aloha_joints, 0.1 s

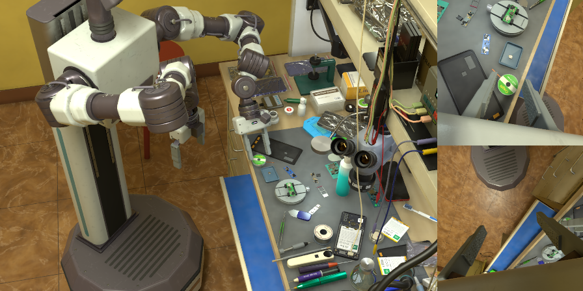R joints 112 0 -98 132 -69 11 -138, 309 17 149, 0 0 -100, 0 100 0, 104. L joints 30 61 -42 134 -64 -37 101, 432 213 29, 48 -32 -82, -55 -84 0, 50. Torso joints 644. Camera 1129 -978 1499, -41 57 -72, 82 57 -2
[0.522, 1.068, -0.732, 2.344, -1.121, -0.639, 1.763, 0.48, 1.962, 0.000, -1.713, 2.295, -1.205, 0.199, -2.409, 1.00, 0.644]

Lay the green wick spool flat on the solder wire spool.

[0.461, 1.059, -0.725, 2.312, -1.052, -0.663, 1.673, 0.48, 1.962, 0.000, -1.713, 2.295, -1.205, 0.199, -2.409, 1.00, 0.644]
